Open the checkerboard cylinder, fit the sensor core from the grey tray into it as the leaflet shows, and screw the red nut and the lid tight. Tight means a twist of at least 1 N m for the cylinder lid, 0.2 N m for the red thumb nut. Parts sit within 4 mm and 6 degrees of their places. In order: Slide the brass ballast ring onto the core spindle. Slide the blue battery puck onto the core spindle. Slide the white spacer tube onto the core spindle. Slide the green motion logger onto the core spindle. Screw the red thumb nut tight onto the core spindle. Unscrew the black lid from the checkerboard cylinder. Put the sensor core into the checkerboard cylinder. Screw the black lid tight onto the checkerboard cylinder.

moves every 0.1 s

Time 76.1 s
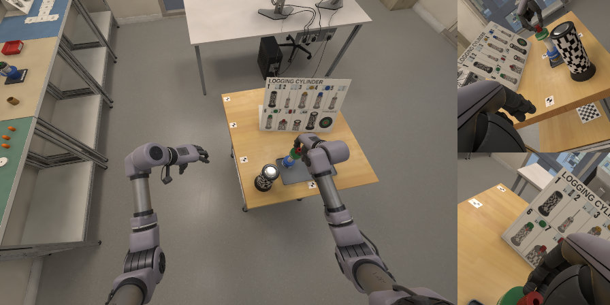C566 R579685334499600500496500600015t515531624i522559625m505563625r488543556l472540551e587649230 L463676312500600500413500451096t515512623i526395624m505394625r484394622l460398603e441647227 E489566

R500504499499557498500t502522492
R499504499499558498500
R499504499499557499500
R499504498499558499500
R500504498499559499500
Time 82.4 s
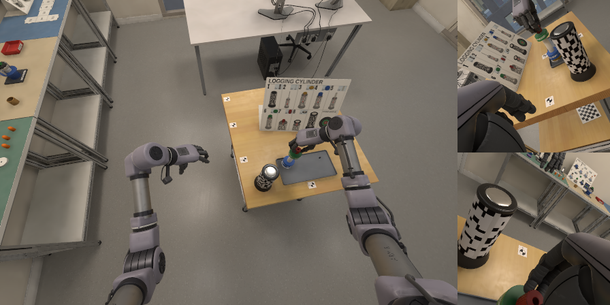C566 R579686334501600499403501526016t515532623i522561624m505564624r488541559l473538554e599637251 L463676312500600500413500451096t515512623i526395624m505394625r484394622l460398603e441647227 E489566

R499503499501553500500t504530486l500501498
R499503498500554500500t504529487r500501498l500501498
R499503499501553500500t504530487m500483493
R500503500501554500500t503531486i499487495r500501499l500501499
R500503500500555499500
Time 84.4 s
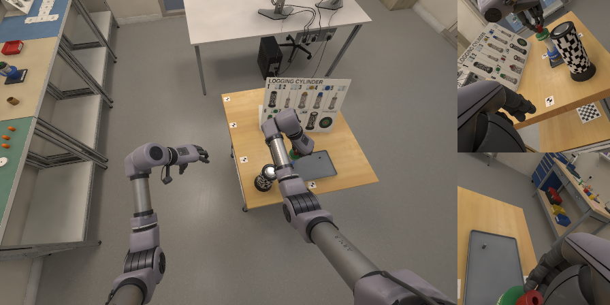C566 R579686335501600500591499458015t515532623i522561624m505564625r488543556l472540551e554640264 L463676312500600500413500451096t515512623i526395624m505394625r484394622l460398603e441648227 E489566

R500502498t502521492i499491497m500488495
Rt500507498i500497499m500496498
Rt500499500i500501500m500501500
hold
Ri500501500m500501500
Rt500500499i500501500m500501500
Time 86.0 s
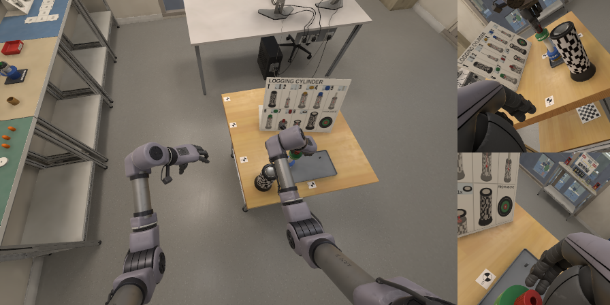C566 R579686335500600499595500530035t515522624i523572625m505571626r489540566l473538559e557649246 L463676312500600500413500451096t515512623i526395624m505394625r484394622l460398603e441647227 E489566

R500500499501447500500
R500499499501446500500
R500499500501447501500
R500499500501446501500
R500499500501447501500
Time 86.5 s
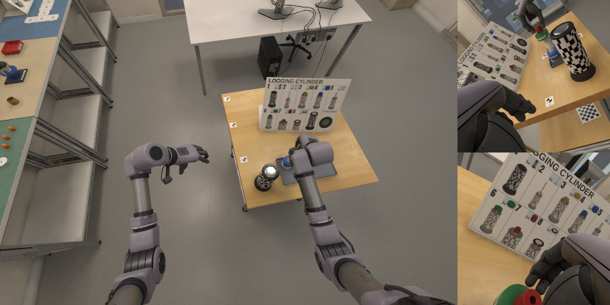C566 R578686334501600500515500599034t515522624i523572625m505571626r489540566l473538559e577652231 L463676312500600500413500451096t515512623i526395624m505394625r484394622l460398603e441647227 E489566

R500500500500446501500
R501499500500447501500
R501499500500446501500
R501499500500447502500
R501499500500447502500
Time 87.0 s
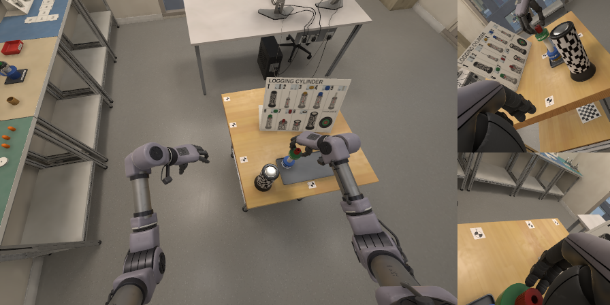C566 R579686334501600500424501565034t515522624i523572625m505571626r489540566l473538559e600641237 L463676312500600500413500451096t515512623i526395624m505394625r484394622l460398603e441647227 E489566

R501498501500446502500
R500498501499447501500
R500498501499446501500
R499499500499446501500
R499499500499451500500
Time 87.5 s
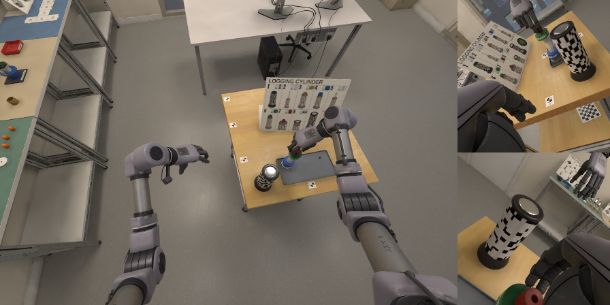C566 R579686334500600501404500472034t515522624i523572625m505571626r489540566l473538559e591633263 L463676312500600500413500451096t515512623i526395624m505394625r484394622l460398603e441648227 E489566

R499498500499469500500
hold
hold
hold
hold
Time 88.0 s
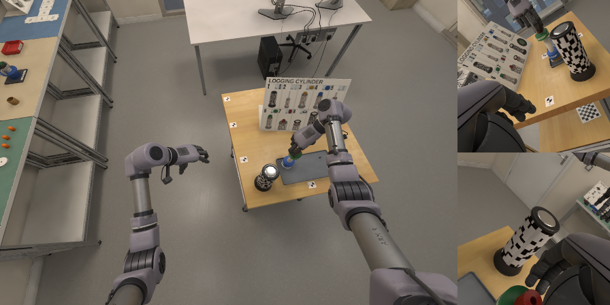C566 R579686334500600500411500454034t515522624i523572625m505571626r489540566l473538559e585630271 L463676312500600500413500451096t515512623i526395624m505394625r484394622l460398603e441647227 E489566

hold
Rt500503500i500496500m500496500
Rt500506500i499493500m500494500
Rt500509500i499494500
Rt500504500i499494500m500494500
Rt500504500i500495500m500495500
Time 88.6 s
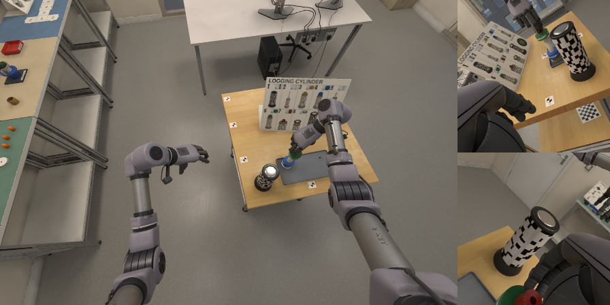C566 R579686334500600500411500454021t515529624i522565626m505565626r489540566l473538559e585630271 L463676312500600500413500451096t515512623i526395624m505394625r484394622l460398603e441647227 E489566

Rt500505499i500497499m500497499
Rt502519494i499491497m500492496r500500498l500500498
Rt503531487i499486494m500487493r500500497
R500501500500512500500t504532486i499484494m500486493l500500497
R500502500500533500500t504532486i499482494m500484493r500500497
R501502498500548500500t505533485i499482493m500483492r500500497l500500498
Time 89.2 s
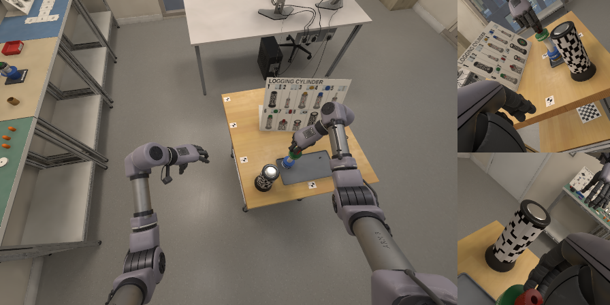C566 R579686334501600500403500476016t515532624i522563625m505563625r489540563l473538556e590632265 L463676312500600500413500451096t515512623i526395624m505394625r484394622l460398603e441647227 E489566

R500502498500553500500t504532486l500500498
R499502499500554500500t504529487i499484494m500485493r500500497l500500498
R499502499501554501500t504527489i499486495m500486494l500501498
R499503499501554500500t504525491i499487496m500488495r500501497l500501498
R499503499501554500500t504523491i499488496l500501498
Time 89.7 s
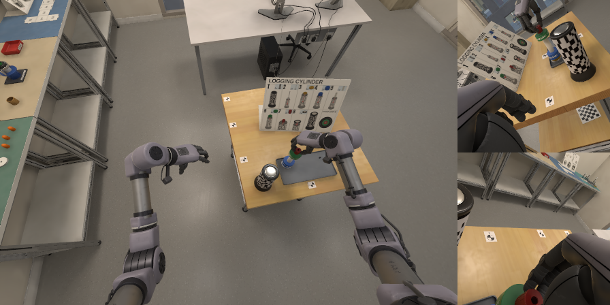C566 R579686334500600499428501569016t514531624i522562625m505563625r489540558l473539553e601640239 L463676312500600500413500451096t515512623i526395624m505394625r484394622l460398603e441647227 E489566

R499503499501553500500t504522492m500489495r500501498l500501498
R500503499501553500500t504521493i499489497m500490496r500501499
R500502500500554499500i499489496r500501499l500501499
R499503500500554499500t503522492i499488496r500501499
R499503500500554498500
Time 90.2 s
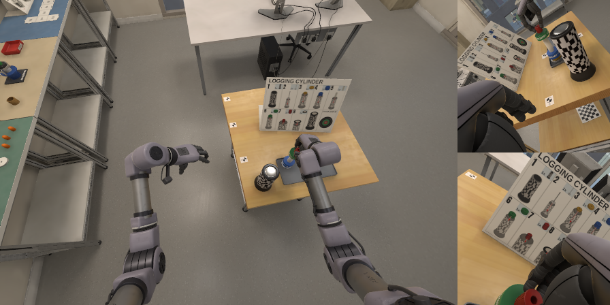C566 R579686334499600500521500598016t515531624i522562625m505563625r488542556l472540551e580651230 L463676312500600500413500451096t515512623i526395624m505394625r484394622l460398603e441647227 E489566

R499502499499554498500
R500502499499552499500t504526490i499487495m500488495r500501500
R500503500499552499500
R500502500499554498500i499486495
R499502499499553498500t504527489
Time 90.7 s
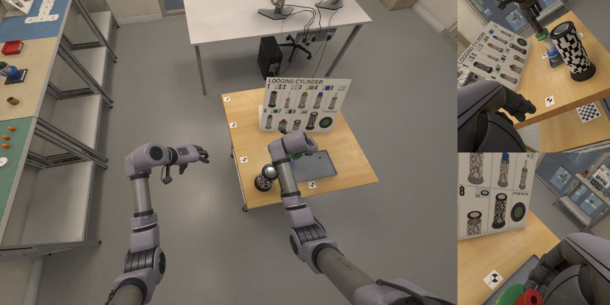C566 R579686335499600500594501534016t515531624i522562625m505562625r488543556l472540551e558650245 L463676312500600500413500451096t515512623i526395624m505394625r484394622l460398603e441648227 E489566

R500502499499553499500
R501502499499554499500
R501501499499541499500
R500501498499520500500
R500501498499505500500
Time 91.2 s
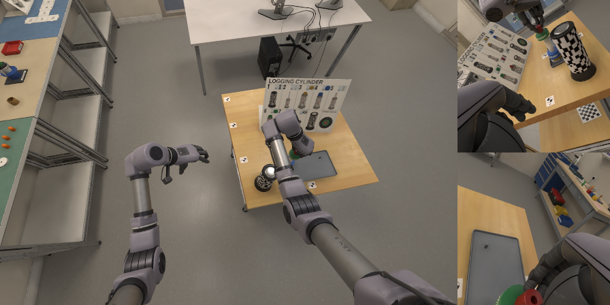C566 R579686335500600501591500459016t515531624i522562625m505563625r488543556l472540551e554640263 L463676312500600500413500451096t515512623i526395624m505394625r484394622l460398603e441648227 E489566

Rt504526490
hold
Rt502517494i499491497m500492497
Rt501504499i500498499m500498499
Rt500499500i500501500m500501500
hold
Ri500501500m500501500
Rt500500499i500501500m500501500
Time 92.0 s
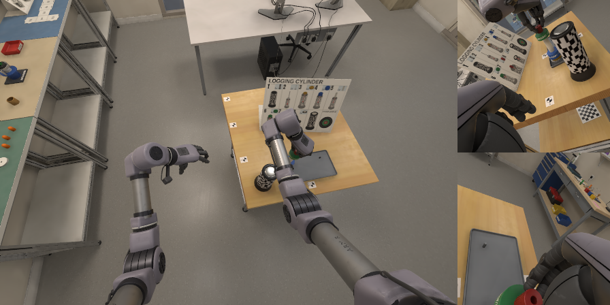C566 R579686334500600500591500458020t515529624i522564625m505564625r488543556l472540551e554640263 L463676312500600500413500451096t515512623i526395624m505394625r484394622l460398603e441647227 E489566

R500501500t500497500i500504500m500504500
Rt500493500i501508500m500507500r500498504l500499503
Rt500492500i501506500r500497506l500499504
Rt500496500r500497507l500499504
R500499500500494500500r500499505l500499504
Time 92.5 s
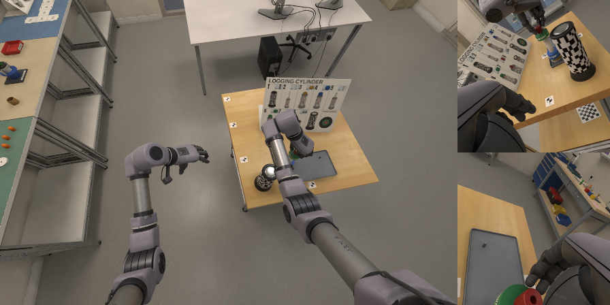C566 R579686334500600500591500459035t515521624i523571625m505571625r489540562l473539555e554640263 L463676312500600500413500451096t515512623i526395624m505394625r484394622l460398603e441647227 E489566

R500499501500474500500r500500504l500499504
R500499501500455500500l500499504
R499499499500447500500
R499500499500446500500r500500501
R500500500501447500500
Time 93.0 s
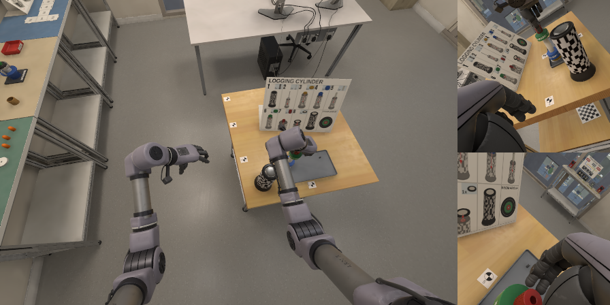C566 R579686335500600499591500542034t515522624i523571625m505571625r489540566l473538560e557649245 L463676312500600500413500451096t515512623i526395624m505394625r484394622l460398603e441647227 E489566

R500500500501447500500
R501499499501446500500
R500499500501446501500
R500499500501446501500
R500499500500446501500
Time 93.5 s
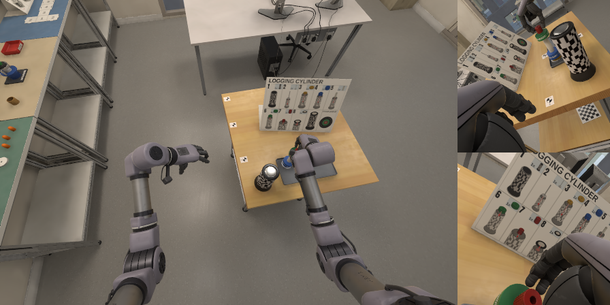C566 R579686334501600500512500599034t515522624i523571625m505571625r489540566l473538560e578652230 L463676312500600500413500451096t515512623i526395624m505394625r484394622l460398603e441647227 E489566

R500499500500446501500
R501499500500446502500
R501499500500446502500
R501499500500448502500
R500499500500448502500
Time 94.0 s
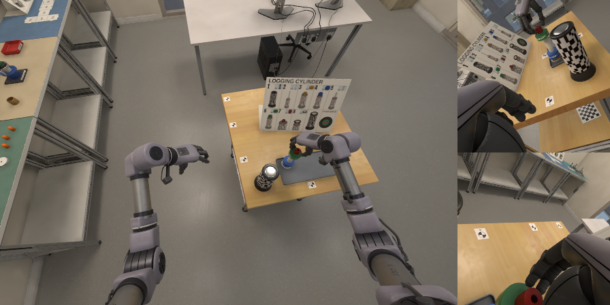C566 R579687334501600500422501562034t515522624i523571625m505571625r489540566l473538560e601641238 L463676312500600500413500451096t515512623i526395624m505394625r484394622l460398603e441647227 E489566

R500498501500446501500
R501498501499447501500
R500499501499448501500
R500499500499447501500
R499498500499453501500
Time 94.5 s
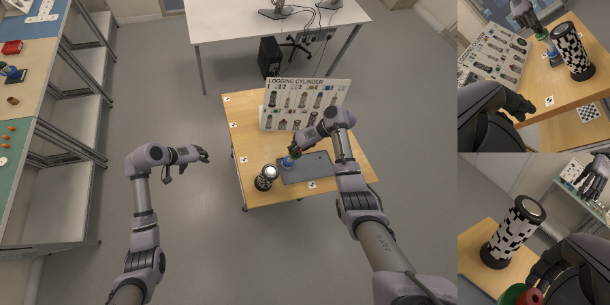C566 R579686334500600501405500468034t515522624i523571625m505571625r489540566l473538560e590633264 L463676312500600500413500451096t515512623i526395624m505394625r484394622l460398603e441647227 E489566

R498498501499473500500
R499499500499492499500
hold
hold
hold
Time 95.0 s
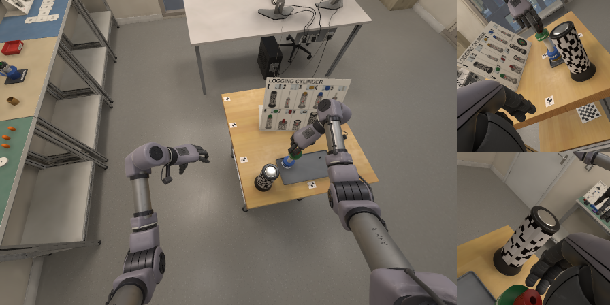C566 R579686334500600500411500454034t515522624i523571625m505571625r489540566l473538560e584630271 L463676312500600500413500451096t515512623i526395624m505394625r484394622l460398603e441647227 E489566

hold
Rt500503500i500497500m500496500
Rt500507500i499493500m500493500
Rt500510500i499491500m500490500
Ri500496500m500495500
Rt500503500i500496500m500496500
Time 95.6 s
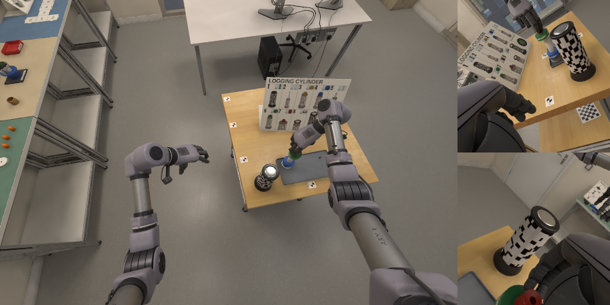C566 R579686334500600500411500455019t515529624i522564625m505563625r489540566l473538560e584630271 L463676312500600500413500451096t515512623i526395624m505394625r484394622l460398603e441647227 E489566

Rt501507498i500496499m500496498r500500499l500500499
Rt502520492i499489496m500490495r500500497l500500497
Rt504533486i499484494m500485492
R500501500500516500500t504533486i499484494m500485493r500500497
R500502499500538500500t505533486i499483494m500484493r500500497l500500498
R501502498500550500500l500500498
R500502498500553500500t505532486r500500497l500500498
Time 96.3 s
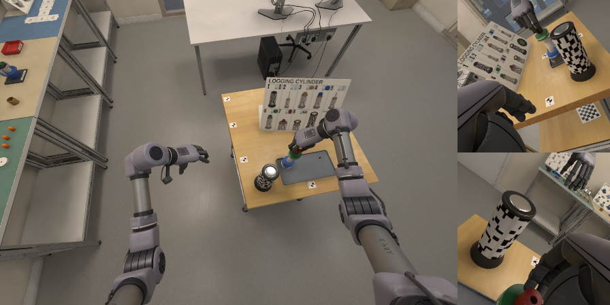C566 R579686334501600500400501501016t514531624i522563625m505562625r489540561l473538556e594635258 L463676312500600500413500451096t515512623i526395624m505394625r484394622l460398603e441647227 E489566

R500502499500552501500t505530487l500500498
R500502499501553501500t504528488i499484494m500485493r500501497l500501498
R500503499501554500500t504526489i499485495m500486494r500501497l500501498
R499503498501555500500t503526490i499486495l500501498
R499502499501554500500t503525490r500501498l500501498
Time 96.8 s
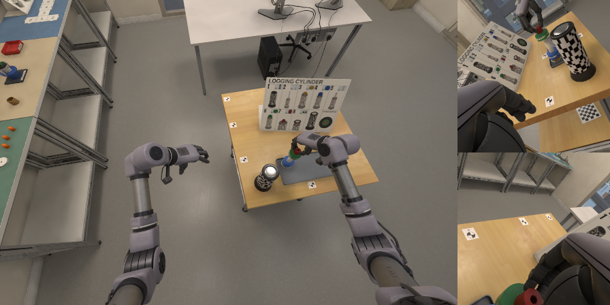C566 R579686334500600499447501585016t515531624i522563625m505562625r488541557l473539553e599643234 L463676312500600500413500451096t515512623i526395624m505394625r484394622l460398603e441647227 E489566

R499503499500553499500m500487494
R499503500500554499500m500487495r500502499l500501499
R500502500500554499500r500501500
R500502499500554499500
R500503500499553498500
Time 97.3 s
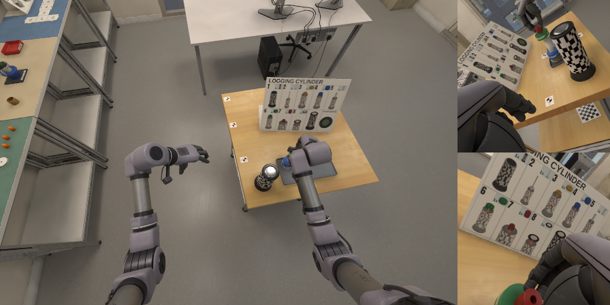C566 R579686334498600500544501590016t515531624i522563625m505562625r488543556l472540551e573652232 L463676312500600500413500451096t515512623i526395624m505394625r484394622l460398603e441647227 E489566

R499503500499553498500
R499503500499553499500t503524491i499487496
R500503499499553499500
R500502499499553499500
R500502499499554499500
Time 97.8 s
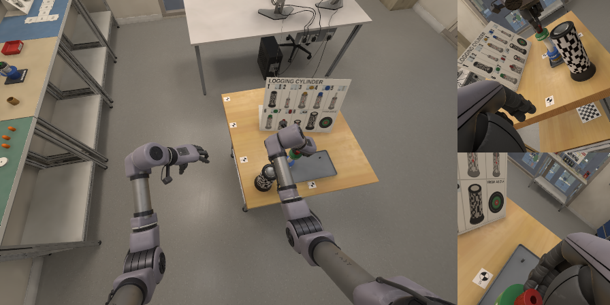C566 R579686335499600501599501510016t515531624i522562625m505562625r488543556l472540551e555647250 L463676312500600500413500451096t515512623i526395624m505394625r484394622l460398603e441648227 E489566

R500502499499552499500
R501502499499538499500t503523491i499488496m500489495
R500502499498515499500
R500502498t503523492
Rt504525491i499487496m500488495
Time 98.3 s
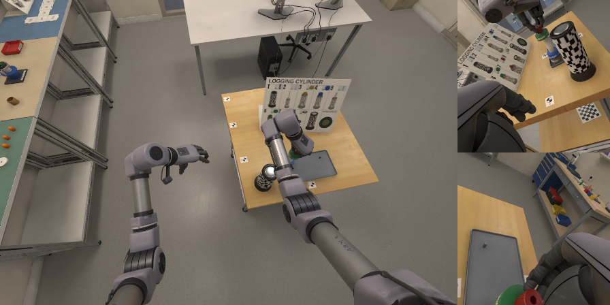C566 R579686335500600500591500458016t515530624i522562625m505562625r488543556l472540551e553640264 L463676312500600500413500451096t515512623i526395624m505394625r484394622l460398603e441648227 E489566

Rt503524491i499488496m500489495
Rt501511497i500495498m500495498
Rt500499500i500501500m500501500
hold
Ri500501500m500501500
Rt500500499i500501500m500501500
Rt500499500i500502500m500502500
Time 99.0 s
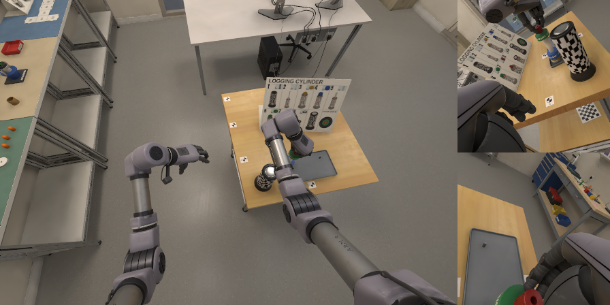C566 R579687334500600499591500458021t514527624i522564625m505563625r488543556l472540551e554640264 L463676312500600500413500451096t515512623i526395624m505394625r484394622l460398603e441647227 E489566

Rt500495500i501506500m500506500r500499502l500499501
Rt501494500i501507500m500507500r500499505l500499504
Rt501495500r500497506l501498505
Rt500498500r500498507l501498505
R500499501501485500500m500501500l500499504
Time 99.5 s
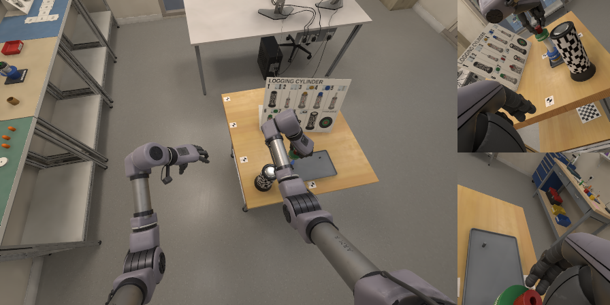C566 R579687335500600500592500461034t515521624i523571625m505571625r489540563l473537556e554640264 L463676312500600500413500451096t515512623i526395624m505394625r484394622l460398603e441647227 E489566

R500498501501463501500r500500503l500500503
R499499499500449500500r500500502l500500502
R499500500500447500500
R500500500500446500500l500500501
R500499499501447500500
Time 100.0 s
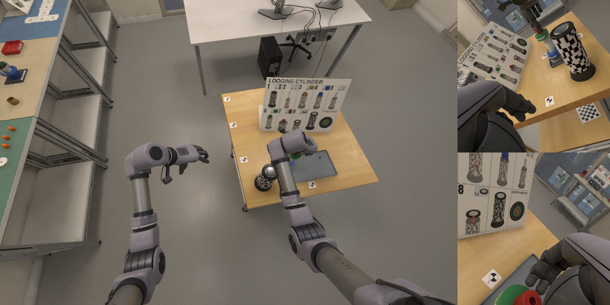C566 R579686335500600499585501552035t515521624i523571625m505571625r489540566l473538559e558650243 L463676312500600500413500451096t515512623i526395624m505394625r484394622l460398603e441647227 E489566

R500499499501447500500
R500500500501447500500
R500500500501446501500
R500499500501446501500
R500499500500447501500
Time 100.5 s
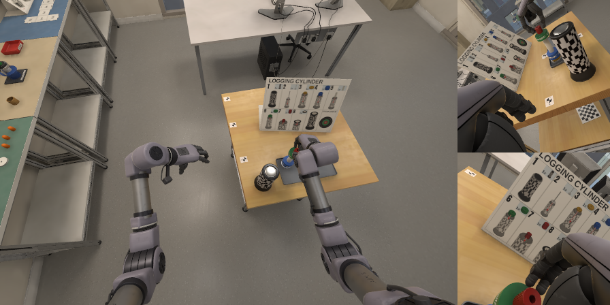C566 R579686334501600500501500600035t515521624i523571625m505571625r489540566l473538560e581651230 L463676312500600500413500451096t515512623i526395624m505394625r484394622l460398603e441647227 E489566

R500499500500448502500
R501499500500447502500
R501499500500446501500
R501498500500447502500
R501498500500447502500
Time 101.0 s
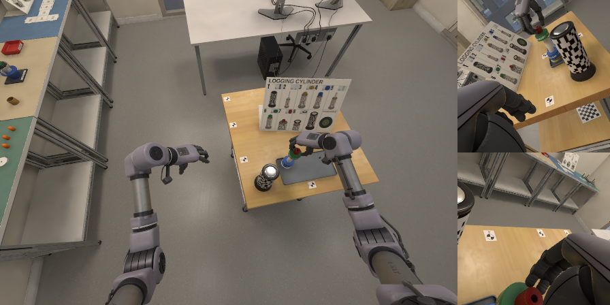C566 R579687334501600500416501554035t515521624i523571625m505571625r489540566l473538560e601640240 L463676312500600500413500451096t515512623i526395624m505394625r484394622l460398603e441647227 E489566

R501498501500447501500
R500499501499447501500
R499499501499447501500
R499499501499447501500
R499498500499463500500
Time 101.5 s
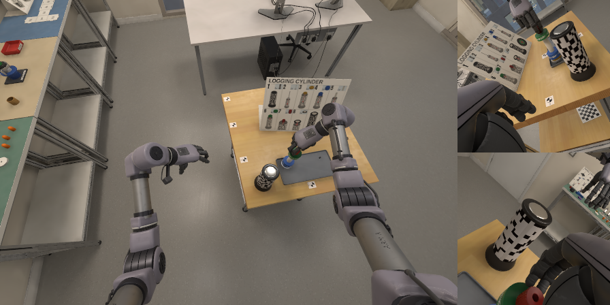C566 R579686334499600501408500461035t515521624i523571625m505571625r489540566l473538560e588632267 L463676312500600500413500451096t515512623i526395624m505394625r484394622l460398603e441648227 E489566

R498498500499484500500
R500500499499496499500
hold
hold
R499499499
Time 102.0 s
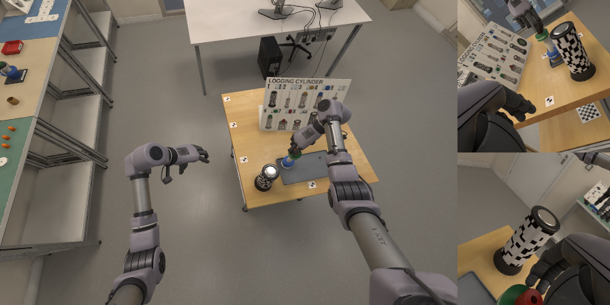C566 R579686334500600500411500454035t515521624i523571625m505571625r489540566l473538560e584630271 L463676312500600500413500451096t515512623i526395624m505394625r484394622l460398603e441647227 E489566

R499500497
hold
R500500499
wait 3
Rt500503500i500497500m500497500
Rt500507500i499493500m500493500
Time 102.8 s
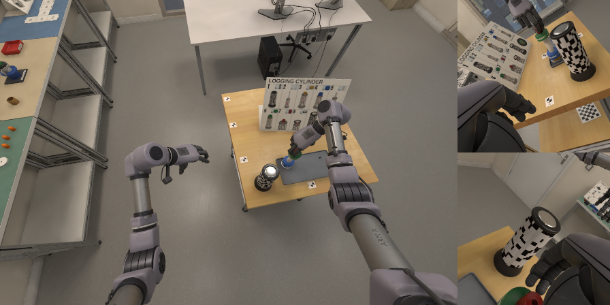C566 R579686333500600500411500454033t515522624i523571625m505570625r489540566l473538560e585630270 L463676312500600500413500451096t515512623i526395624m505394625r484394622l460398603e441647227 E489566

Rt500510500i499490500m500490500
Rt500509500i500496500m500496500
Rt500499500i500496500m500496500
Rt501506498i500497499m500496498r500500499l500500499
Rt502520493i499490497m500489495r500500497l500500497
Rt504533486i499485494m500485492
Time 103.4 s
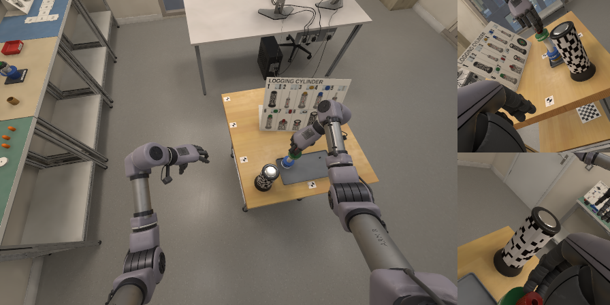C566 R579686333500600500411500454017t515529624i522561624m505563625r489540565l473538558e585630270 L463676312500600500413500451096t515512623i526395624m505394625r484394622l460398603e441647227 E489566

R500501500500516500500m500485493r500500497
R500502500500538500500t502524492i499490497m500486495r500500497l500500498
R501502498500550500500t502524491m500485494l500500498
R500502498500553500500t503528489i499488496m500484493r500500497l500500498
R499503499500554501500t504529488i499487495m500483492r500501497l500500498
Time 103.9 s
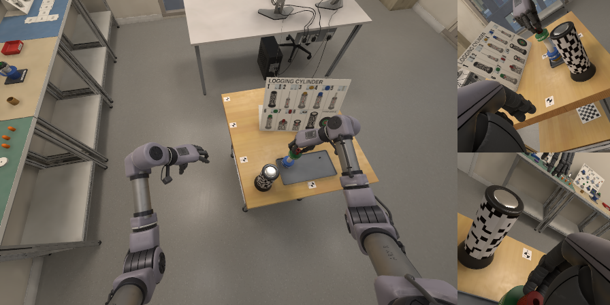C566 R579686333501600499402501520015t514531623i522559624m505563625r489540560l473538555e598637252 L463676312500600500413500451096t515512623i526395624m505394625r484394622l460398603e441647227 E489566

R499503499501554501500t504527489i499488495l500501498
R500503499501554500500t503525490i499489496m500484493r500501498l500501498
R500503499500554500500
R500503499500554500500t503525491i499490497m500485494r500501498l500501498
R500503499501553499500
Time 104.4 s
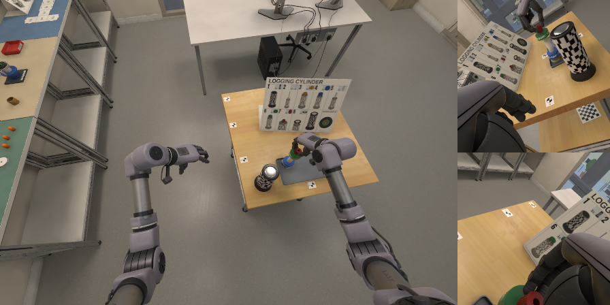C566 R578686334499600499465501594015t515531623i522559624m505563625r488541557l473539552e595646231 L463676312500600500413500451096t515512623i526395624m505394625r484394622l460398603e441647227 E489566

R499503499500553499500t503524491i499490496r500501499l500501499
R499503499500555499500t503523491i499491496m500486494r500501499l500501499
R500503499500555498500t503522492
R500503499499553498500i499492497
R499503499499553499500t503524491i499490497m500485494
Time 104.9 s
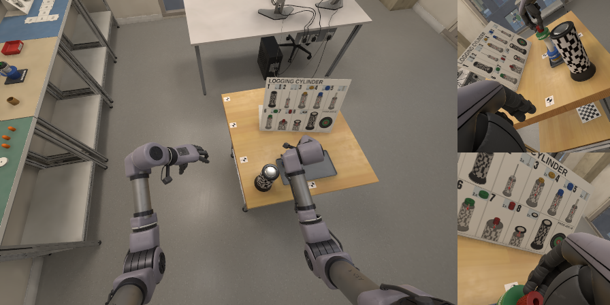C566 R578686334499600500561500579015t515531623i522559624m505563625r488543555l472540550e567653233 L463676312500600500413500451096t515512623i526395624m505394625r484394622l460398603e441647227 E489566

R499503499499553499500t503526490i499490496m500485493
R499503499499553499500
R500503499499554499500
R500503499499554499500
R500503498498552499500t503527489i499489496m500484493
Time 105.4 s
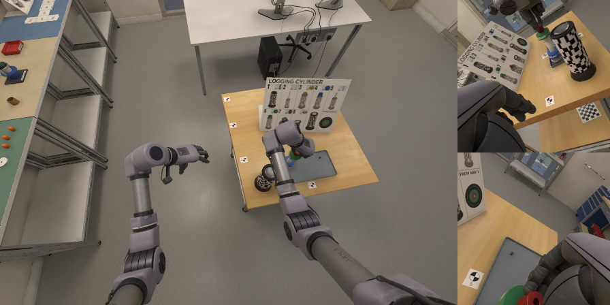C566 R579686334499600501599501490015t515531623i522559624m505563625r488543555l472540550e554645254 L463676312500600500413500451096t515512623i526395624m505394625r484394622l460398603e441648227 E489566

R500502498498537499500
hold
R499502498499504500500
R499502498
hold
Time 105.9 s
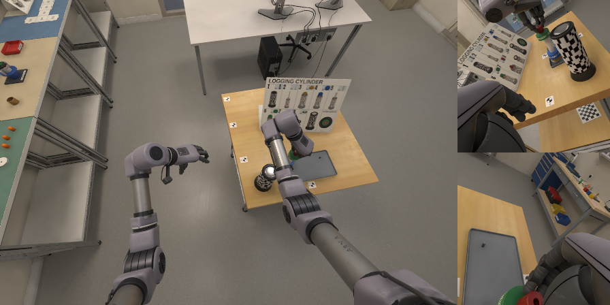C566 R578686334500600500591500458015t515531623i522559624m505563625r488543555l472540550e553640263 L463676312500600500413500451096t515512623i526395624m505394625r484394622l460398603e441648227 E489566

Rt502517495i500494498m500490496
Rt500503500i500499500m500498500
Rt500499500i500501500m500501500
hold
Rt500500499i500501500m500501500
Ri500501500m500501500
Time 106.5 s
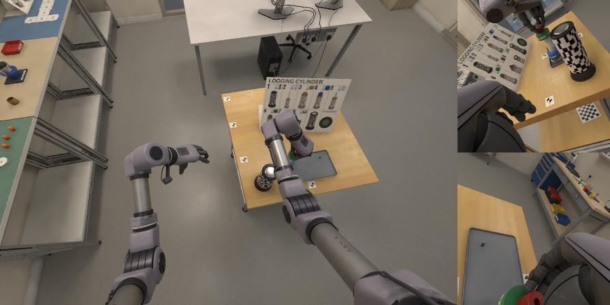C566 R578687334500600500591500458019t515528624i522561624m505565625r488543555l472540550e553640263 L463676312500600500413500451096t515512623i526395624m505394625r484394622l460398603e441647227 E489566

Rt500497500i500504500m500504500
Rt500493501i501509501m500507500r500498504l500498504
Rt500492501i501511501r500497506l501497505
Rt500495501i501507501m500503500r500497507l501498507
Rt500499500i500502500r500499506
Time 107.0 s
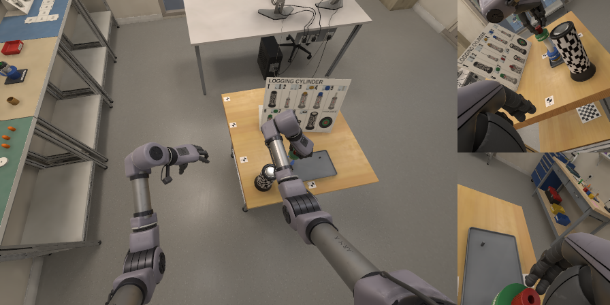C566 R578687334500600500591500458036t515521624i523572625m505571625r489540561l473537556e553640263 L463676312500600500413500451096t515512623i526395624m505394625r484394622l460398603e441647227 E489566

Rt500501500r500500504l500500503
R500500500500491500500r500501503l500500502
R500499501500471500500
R500499501501454500500r500500501
R500499500501448500500
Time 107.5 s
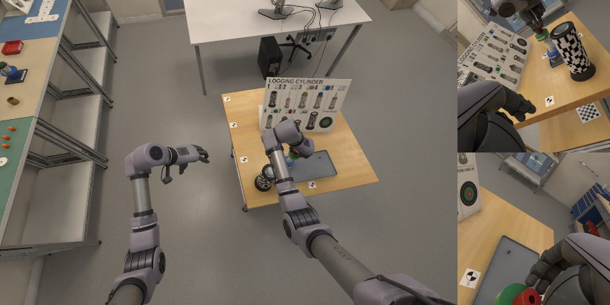C566 R578687334500600500600500506034t515522624i523571625m505571625r489540566l473537559e554646254 L463676312500600500413500451096t515512623i526395624m505394625r484394622l460398603e441647227 E489566

R500499499500447500500
R500500499500446500500
R500500500501446500500
R500499500501447501500
R500499500501448501500
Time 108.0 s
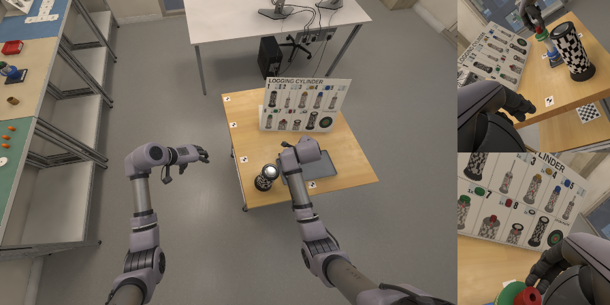C566 R578687334500600499556501583034t515522624i523571625m505571625r489540566l473537559e567653233 L463676312500600500413500451096t515512623i526395624m505394625r484394622l460398603e441647227 E489566

R501499500501447501500
R501500499501447501500
R501499500500446501500
R500499500500447501500
R500499500500446502500
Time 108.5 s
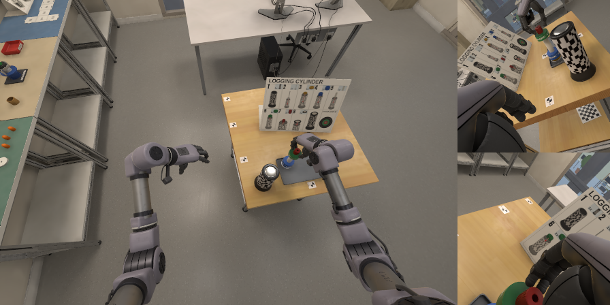C566 R578687333502600500451501587034t515522624i523571625m505571625r489540566l473537559e595646232 L463676312500600500413500451096t515512623i526395624m505394625r484394622l460398603e441647227 E489566

R501499500499448502500
R501498501499446502500
R501498501500446502500
R501498501500446501500
R500499500499446501500
